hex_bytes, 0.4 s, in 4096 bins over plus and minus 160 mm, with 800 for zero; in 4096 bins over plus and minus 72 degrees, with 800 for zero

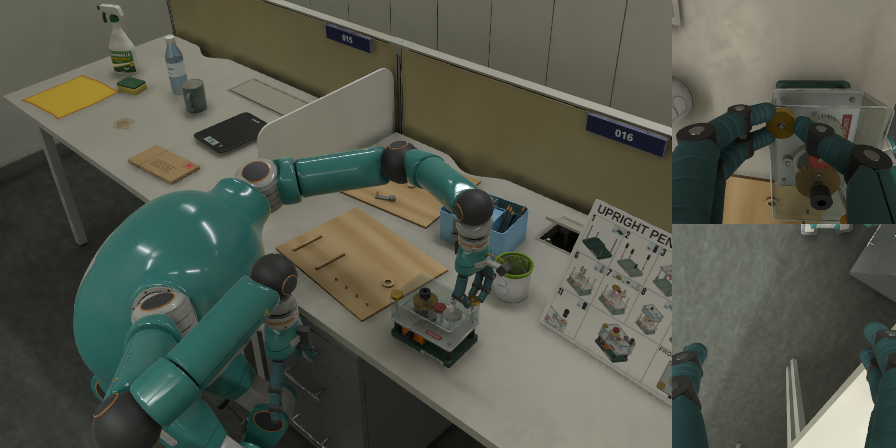R -147 970 874, 0 100 0, 28 0 96, 126, tips 0 -75 146, 12 74 147, -12 74 147. L 210 1067 1163, 2 100 1, -72 3 -70, 13, tips 0 16 145, 12 -15 146, -12 -14 146. Base. Camera 1196, -4 59 81, 100 7 0

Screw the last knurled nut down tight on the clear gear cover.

8008008008008008000008008008008008008008008008008028067FE80680E8BDFFF800800800800800800800800800800800800
